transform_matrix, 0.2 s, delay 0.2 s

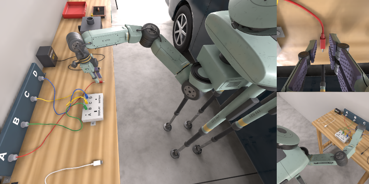R 741 -182 920, -18 1 -98, -7 -100 0, 24. Base. Camera 602 373 1532, -12 -57 -81, -99 14 4
matrix: 0.981 -0.069 -0.180 0.741 -0.068 -0.998 0.010 -0.182 -0.180 0.002 -0.984 0.920; gripper: 0.024
base: 0.000 0.000 0.000

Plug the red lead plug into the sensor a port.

matrix: 0.982 -0.078 -0.172 0.743 -0.077 -0.997 0.011 -0.182 -0.172 0.002 -0.985 0.902
